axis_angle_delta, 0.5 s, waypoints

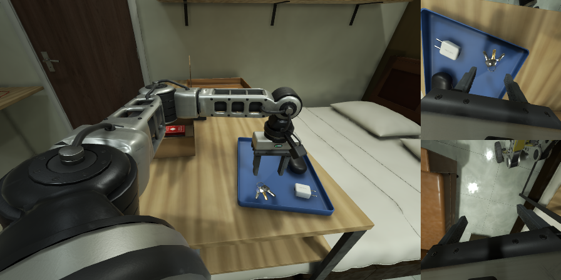R 275 -346 1063, 0 0 -100, 0 100 0, 110. L 443 304 926, 0 1 -100, -83 56 0, 62. Base. Head 57 34. Camera 89 74 1292, 46 69 -56, 83 -55 0

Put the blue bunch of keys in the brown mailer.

right position: 0.0 0.0 0.0
left position: -0.3 -0.1 -6.5; rotation: -0.09 -0.11 0.99 1.9
base: 0.0 0.0 0.0
